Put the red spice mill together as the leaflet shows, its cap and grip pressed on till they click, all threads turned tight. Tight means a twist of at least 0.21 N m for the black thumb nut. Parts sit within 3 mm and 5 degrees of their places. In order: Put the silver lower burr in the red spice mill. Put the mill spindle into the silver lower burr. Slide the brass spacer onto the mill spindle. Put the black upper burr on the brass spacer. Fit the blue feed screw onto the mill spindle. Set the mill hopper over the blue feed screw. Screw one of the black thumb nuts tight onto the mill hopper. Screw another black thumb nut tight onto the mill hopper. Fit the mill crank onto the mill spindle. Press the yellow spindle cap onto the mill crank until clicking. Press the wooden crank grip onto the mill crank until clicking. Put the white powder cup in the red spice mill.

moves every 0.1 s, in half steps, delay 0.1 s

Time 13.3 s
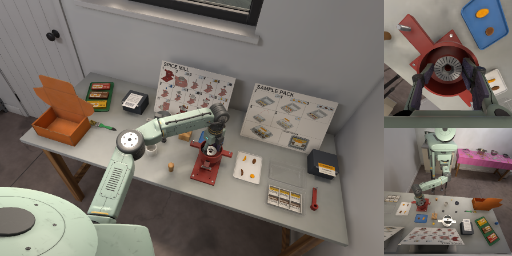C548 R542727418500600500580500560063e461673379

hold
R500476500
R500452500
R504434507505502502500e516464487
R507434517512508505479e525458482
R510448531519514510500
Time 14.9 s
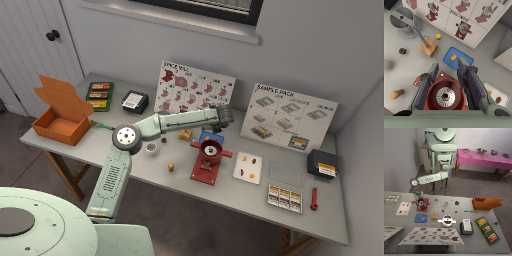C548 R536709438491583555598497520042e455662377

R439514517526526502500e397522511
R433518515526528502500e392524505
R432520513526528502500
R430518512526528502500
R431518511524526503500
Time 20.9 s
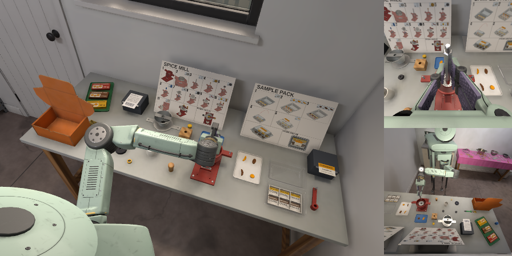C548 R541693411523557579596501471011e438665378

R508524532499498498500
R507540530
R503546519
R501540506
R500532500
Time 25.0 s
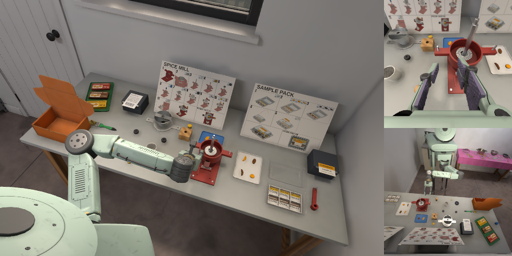C548 R519712401523565573595500469042e419674376

R386528511467496511500
R388524514464496510500
R383524519463496511500
R385522522463494511500
R385522522461494512500
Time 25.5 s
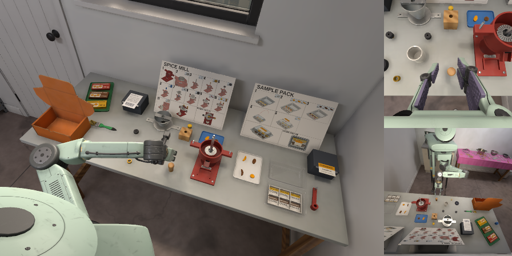C548 R487719404515587548596499473042e390681362

R387522521461494512500e452512460
R387522521461494512500e461504464
R390520522463494511500e468502469
R390520522463494511500e480502479
R391526521465494512500e485506485
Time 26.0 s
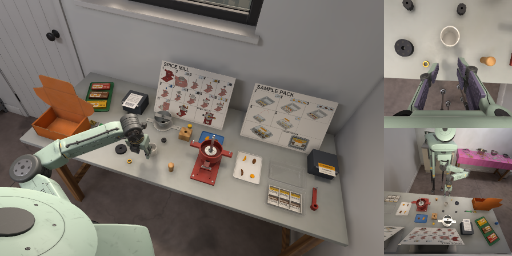C548 R460724409506598519597499477042e381683354

R406532518469496510500e491510491
R440538511481496508500e496512497
R476538506491498505500e497516499
R496526502e502512504
Re500500500
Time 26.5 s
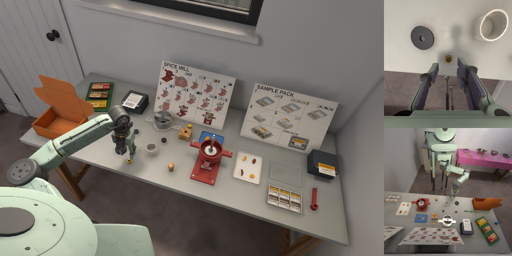C548 R444733412500600500598500480042e378687352

hold
R500500500
hold
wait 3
R500516500
R500532500
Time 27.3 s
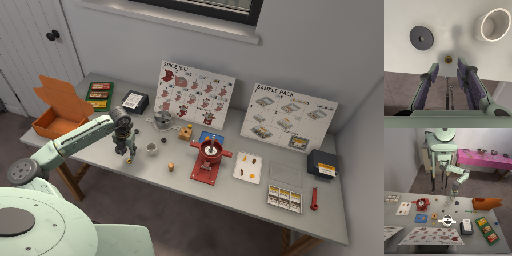C548 R444733412500600500598500480042e378687352

R500546500
R500548500
R500544500
R500528500
R499516498
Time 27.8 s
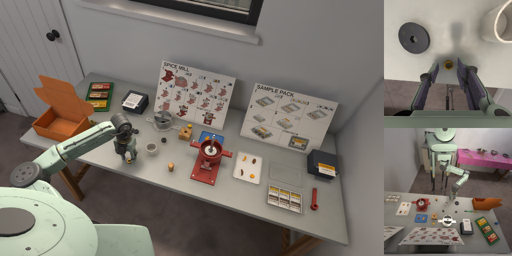C548 R444745412500600500598500480042e378693351

hold
hold
R503498501500500500469
hold
R500500500
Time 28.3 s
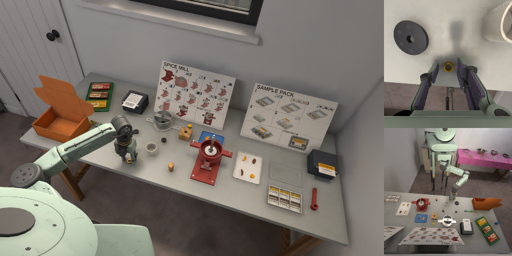C548 R444746412500600500598500480039e378694351

hold
hold
hold
hold
hold
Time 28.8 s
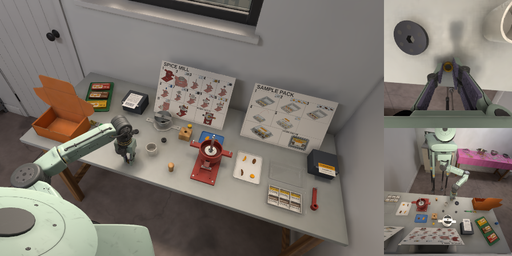C548 R444746412500600500598500480021e378694351

hold
hold
R503478501
R507454501
R526432507500502500500e519458519
R549426512500506500500e537452535
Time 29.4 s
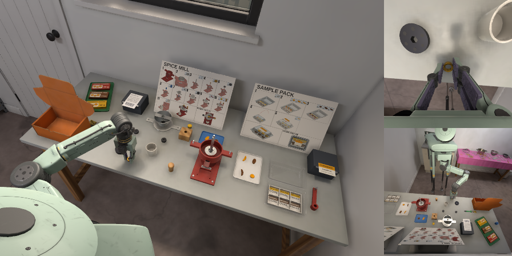C548 R446737412500600500598500480020e379689353

R575430517500508500500e556454550
R588438521500508500500e568466557
R598442523500510500500e577462556
R595444522500510500500e579446546
R595442522502510499500e580432537
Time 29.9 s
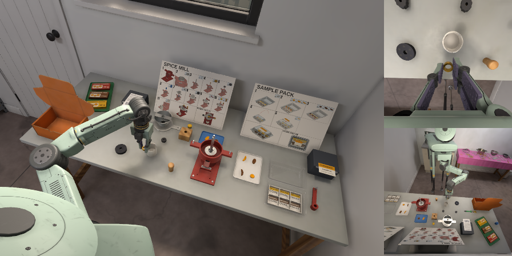C548 R468721418499600499596500472020e397677366

R596442524502510499500e584446535
R598442523502510499500e590462534
R595444522500510500500e593472530
R593444521502510499500e595472525
R593446518502508499500e598472518
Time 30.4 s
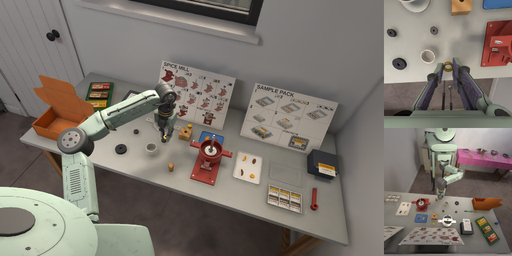C548 R493706424500600499593500463020e421666375

R593450514502508499500e600474513
R594452507500510500500e601476507
R590458500503510501500e596478501
R589462493503510501500e592482494
R590468482502510499500e586486491
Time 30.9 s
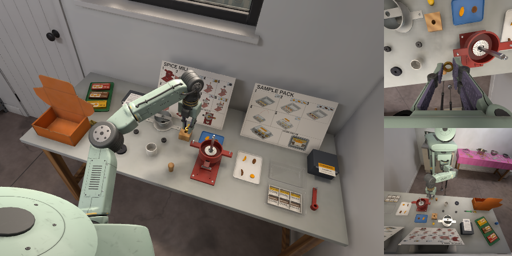C548 R518694425499600500589501455020e448660376

R584476471502510499500e574488490
R581482461502510499500e564490489
R577486457500508500500e561492488
R562492463500506500500e548496488
R544496472500504500500
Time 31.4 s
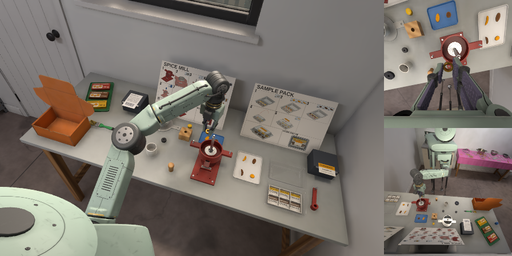C548 R538689416499600500586501449020e465658373

R524498485
R509498495500502500500
hold
hold
hold
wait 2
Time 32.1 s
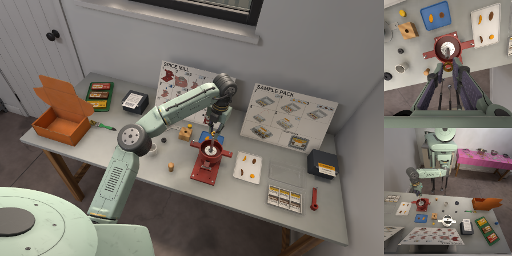C548 R541689414499600500585501447020e467658373

R503508510
R508518519499500498500
R508526519
R505528509
R502524504
R501518502
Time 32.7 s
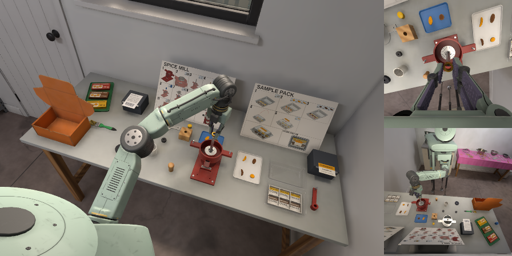C548 R542694417500600500585500447020e469662374

R500516500
R500514500
hold
hold
hold
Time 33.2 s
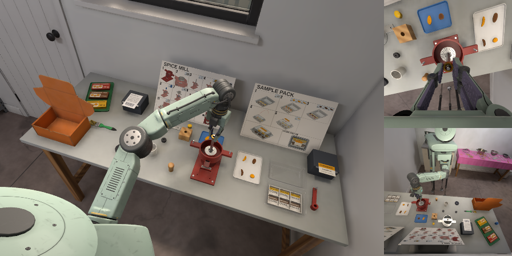C548 R542697418500600500585500447020e468663375

R500518500
R500540500e486510507
R498558501e481520512
R498562501
R498566501
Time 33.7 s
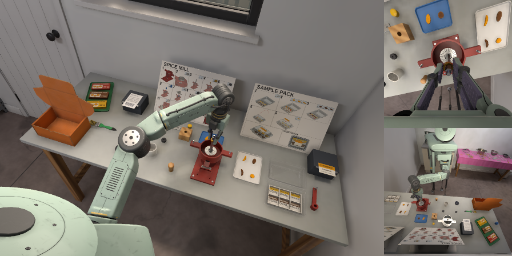C548 R542706418500600500585500447020e465667377

R500566500
R500556500
R500542500
R500522500
hold
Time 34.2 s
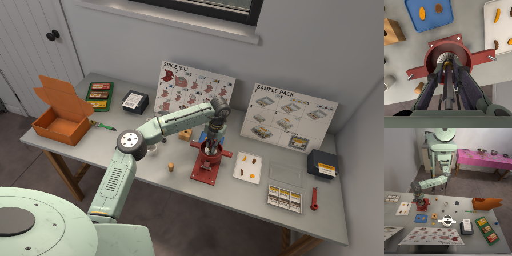C548 R542720418500600500585500447020e462674379

hold
hold
R500500500500500500510
Re499492498
hold
hold
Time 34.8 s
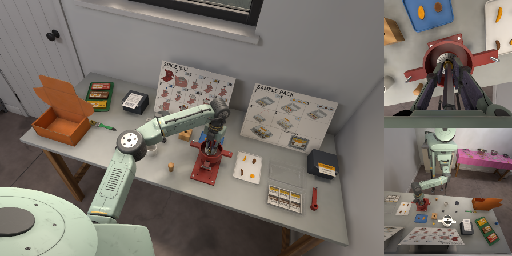C548 R542720418500600500585500447026e462674379

hold
hold
R500478500
R500450500
R502418499
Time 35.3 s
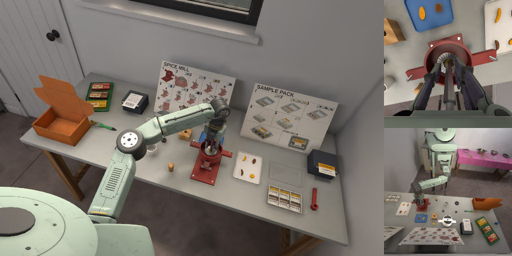C548 R542715418500600500585500447031e463671378

R499402498e519450481
R495390498502498499500e517440477
R486394496507498496540
R463424490518496491540
R437454484527494486540
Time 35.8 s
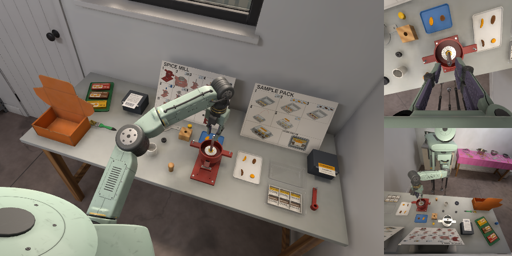C548 R540692417502600504585500448033e465660374

R421470479532494483540e351474500
R417474476533494480535
R412482479529492482500e361512490
R399492485524488485500e368532486
R392508496515486490500e380532478
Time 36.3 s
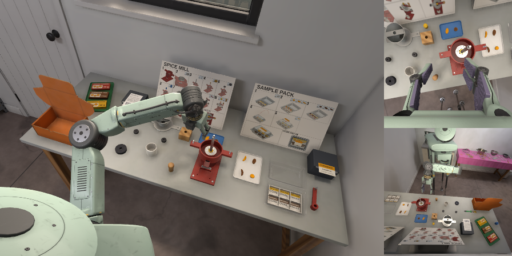C548 R519684411516593532589501454074e430656373

R385522505507484492500e387530471
R391534512498484496500e406534473
R392544519491482500500e420536472
R397552523486482503500e431524469
R399556527483482502500e440518468
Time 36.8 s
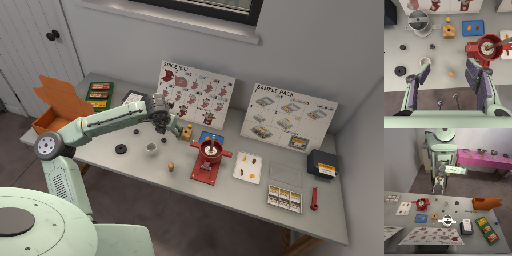C548 R491692414515592536595498468078e402665366

R399558527481482503500e449522473
R399558527480482506500e457530478
R403556526480482506500e466530482
R403556526480482506500e467528481
R403556526482482505500e470526482
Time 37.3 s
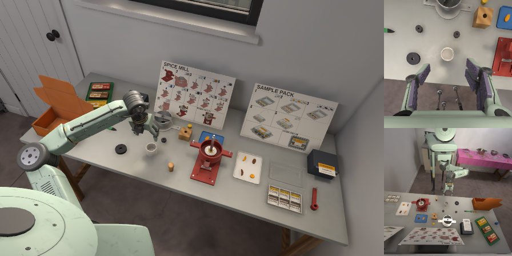C548 R462708421506598520599497485078e388673358

R400556526482482505500e473526483
R399558527482482505500e475526484
R403556526482482505500e483526489
R409558525482484505500e491524496
R419560523484486504500e491526496
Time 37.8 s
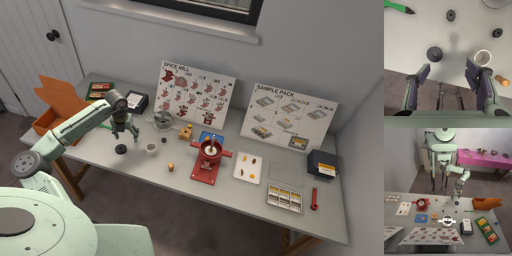C548 R437723428501600504600499501078e382680355

R448556514490490503500e495522498
R476548506
R496530502
hold
hold
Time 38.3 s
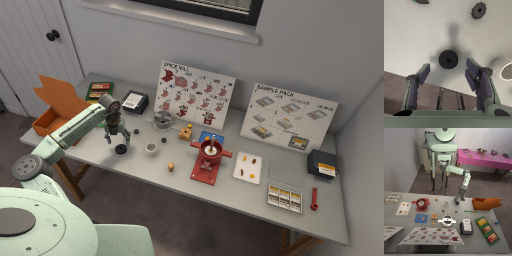C548 R430733429500600500600500506078e381685355

hold
R500500500
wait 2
R500516500
R500532500
R500546500499498498500
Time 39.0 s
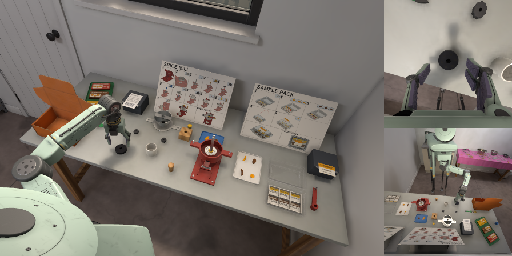C548 R430736429500600500600500506078e381686355

R500548500
R501544497
R500530500e496508502
R500514500
R500504500
